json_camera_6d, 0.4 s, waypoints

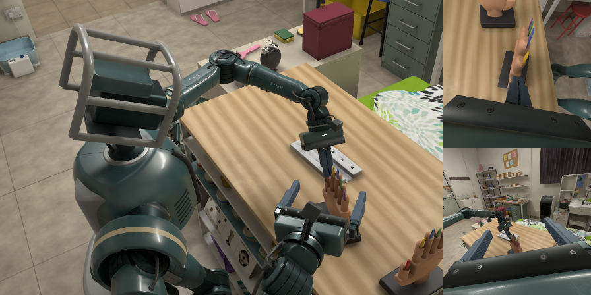R 190 83 843, 44 -57 69, 88 13 -46, 110. L 295 68 1299, 20 97 10, -97 21 -9, 1. Base. Camera 1878, -10 -74 -66
{"right": {"position": [0.190, 0.083, 0.843], "rotation": [-0.179, -0.808, -0.561, 0.878, 0.126, -0.461], "gripper": 0.110}, "left": {"position": [0.295, 0.068, 1.299], "rotation": [0.104, 0.083, -0.991, -0.974, 0.208, -0.085], "gripper": 0.001}, "base": [0.000, 0.000, 0.000]}

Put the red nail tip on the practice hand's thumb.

{"right": {"position": [0.190, 0.083, 0.843], "rotation": [-0.179, -0.808, -0.561, 0.878, 0.126, -0.461], "gripper": 0.110}, "left": {"position": [0.295, 0.071, 1.302], "rotation": [0.105, 0.082, -0.991, -0.974, 0.210, -0.086], "gripper": 0.014}, "base": [0.000, 0.000, 0.000]}
